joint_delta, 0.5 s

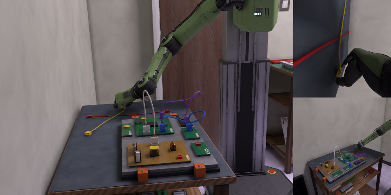R joints -14 51 59 -83 54, 113 -698 797, -81 -15 -57, 19 -98 0, 23, tips 15 21 124, 15 74 125, 7 43 74, -10 40 66. Torso joints 753. Base. Camera 1671 -613 1271, -96 3 -27, 4 100 -5

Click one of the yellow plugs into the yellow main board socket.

R523517544431471499t500500500i500500500m500500500r500500500
